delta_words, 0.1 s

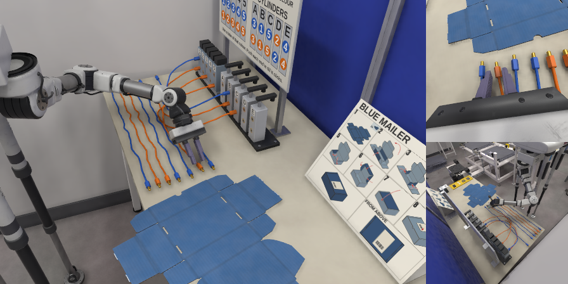R -50 817 911, 36 71 -60, -86 0 -51, 22. Base. Camera 847, 0 63 78, 100 0 0

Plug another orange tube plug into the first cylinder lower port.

R right 4 down 10 near 6 tipaway 0
